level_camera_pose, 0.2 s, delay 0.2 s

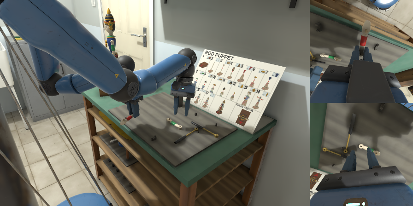R 110 432 766, -5 99 -14, -95 -1 30, 34. L -90 451 789, 10 99 11, -75 0 67, 16. Base. Camera 520, 0 45 89, 100 0 0
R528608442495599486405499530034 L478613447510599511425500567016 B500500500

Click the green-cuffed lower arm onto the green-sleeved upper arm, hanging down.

R527609441499599490400499499034 L478613447510599511425500567000
